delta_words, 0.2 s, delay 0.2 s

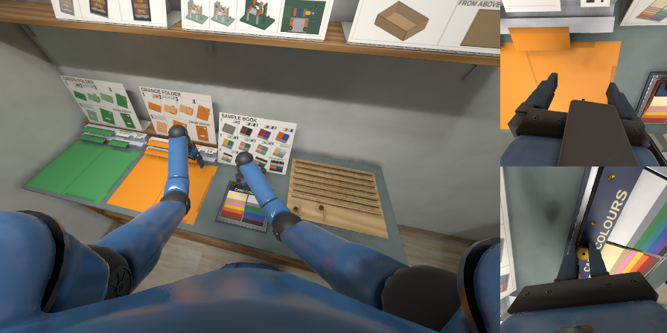R -25 784 436, 0 100 0, 27 0 -96, 22. L -305 721 549, 1 100 8, 91 2 -41, 94. Base. Camera 833, 0 81 58, 100 0 0

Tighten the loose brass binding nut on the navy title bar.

R left 1 cw 51 close 10 L right 0 B500500500
